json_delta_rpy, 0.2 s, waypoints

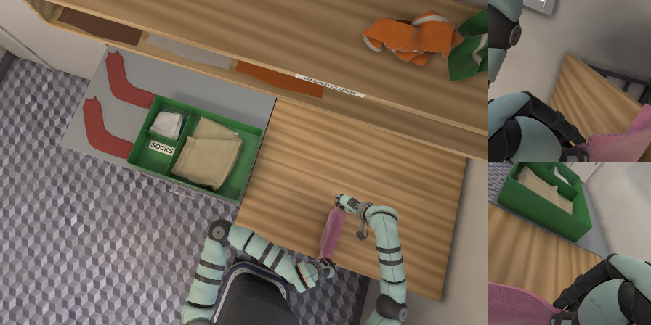R 650 -90 983, -6 3 -100, 46 89 -1, 1, tips 12 31 105, 18 45 106, 4 45 105. L 435 -100 982, 41 2 -91, -5 100 0, 1, tips 12 -32 105, 18 -46 106, 3 -46 105. Base. Camera 455 220 2073, 19 8 -98, 38 -93 0

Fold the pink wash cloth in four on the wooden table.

{"right": {"position": {"x": -1.7, "y": 15.7, "z": -7.7}, "rotation": {"roll": 0.0, "pitch": -0.2, "yaw": -0.1}, "grip": 0.00, "thumb": {"thumb_x": 0.8, "thumb_y": 1.7, "thumb_z": -0.4}, "index": {"index_x": 0.0, "index_y": -2.4, "index_z": -1.4}, "middle": {"middle_x": 0.0, "middle_y": -1.1, "middle_z": -1.0}}, "left": {"position": {"x": -0.8, "y": 15.1, "z": -7.5}, "rotation": {"roll": 0.0, "pitch": 0.0, "yaw": -0.6}, "grip": 0.00, "thumb": {"thumb_x": 0.8, "thumb_y": -3.0, "thumb_z": -0.7}, "index": {"index_x": -0.2, "index_y": 1.3, "index_z": -0.4}, "middle": {"middle_x": 0.6, "middle_y": 0.5, "middle_z": -0.2}}, "base": {"forward": 0.0, "left": 0.1, "turn_left": 0.0}}
